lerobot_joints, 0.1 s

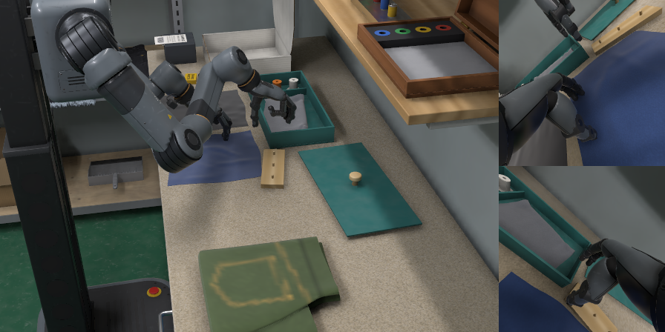R joints 30 22 -59 105 2 -83 67, 527 22 896, 3 0 -100, 100 5 3, 75, tips 17 1 124, 28 92 125, 6 93 125, -13 40 67. L joints -2 48 -62 129 -17 -70 74, 363 109 816, 1 0 -100, -100 4 -1, 73, tips 16 -1 124, 28 -91 125, 6 -90 125, -13 -41 65. Torso joints 708. Base. Camera 152 -1648 1805, 15 84 -53, 98 -20 -3
{"right_j1.pos": 30.4, "right_j2.pos": 22.0, "right_j3.pos": -58.7, "right_j4.pos": 105.4, "right_j5.pos": 2.0, "right_j6.pos": -83.4, "right_j7.pos": 66.7, "right_grip.pos": 78, "right_thumb_x.pos": 16.8, "right_thumb_y.pos": 1.4, "right_thumb_z.pos": 124.0, "right_index_x.pos": 27.7, "right_index_y.pos": 92.3, "right_index_z.pos": 124.7, "right_middle_x.pos": 5.6, "right_middle_y.pos": 92.6, "right_middle_z.pos": 125.0, "right_ring_x.pos": -13.1, "right_ring_y.pos": 40.0, "right_ring_z.pos": 66.7, "left_j1.pos": -2.3, "left_j2.pos": 48.2, "left_j3.pos": -61.6, "left_j4.pos": 128.6, "left_j5.pos": -17.4, "left_j6.pos": -70.1, "left_j7.pos": 73.7, "left_grip.pos": 76, "left_thumb_x.pos": 16.3, "left_thumb_y.pos": -0.7, "left_thumb_z.pos": 123.8, "left_index_x.pos": 27.6, "left_index_y.pos": -90.6, "left_index_z.pos": 124.7, "left_middle_x.pos": 5.6, "left_middle_y.pos": -89.5, "left_middle_z.pos": 124.5, "left_ring_x.pos": -13.2, "left_ring_y.pos": -40.7, "left_ring_z.pos": 65.2, "t1.pos": 708.3, "forward.pos": 0.0, "left.pos": 0.0, "turn_left.pos": 0.0}

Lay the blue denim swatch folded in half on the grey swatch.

{"right_j1.pos": 24.2, "right_j2.pos": 28.6, "right_j3.pos": -58.4, "right_j4.pos": 114.8, "right_j5.pos": 0.1, "right_j6.pos": -85.4, "right_j7.pos": 68.0, "right_grip.pos": 83, "right_thumb_x.pos": 16.9, "right_thumb_y.pos": -1.5, "right_thumb_z.pos": 123.9, "right_index_x.pos": 27.5, "right_index_y.pos": 94.5, "right_index_z.pos": 124.6, "right_middle_x.pos": 5.6, "right_middle_y.pos": 95.2, "right_middle_z.pos": 124.9, "right_ring_x.pos": -13.1, "right_ring_y.pos": 40.2, "right_ring_z.pos": 66.6, "left_j1.pos": -2.3, "left_j2.pos": 48.1, "left_j3.pos": -61.6, "left_j4.pos": 128.4, "left_j5.pos": -17.3, "left_j6.pos": -70.1, "left_j7.pos": 73.7, "left_grip.pos": 76, "left_thumb_x.pos": 17.1, "left_thumb_y.pos": -1.2, "left_thumb_z.pos": 124.0, "left_index_x.pos": 27.5, "left_index_y.pos": -90.6, "left_index_z.pos": 124.7, "left_middle_x.pos": 5.6, "left_middle_y.pos": -90.1, "left_middle_z.pos": 125.4, "left_ring_x.pos": -13.2, "left_ring_y.pos": -40.8, "left_ring_z.pos": 64.7, "t1.pos": 707.9, "forward.pos": 0.0, "left.pos": 0.0, "turn_left.pos": 0.0}
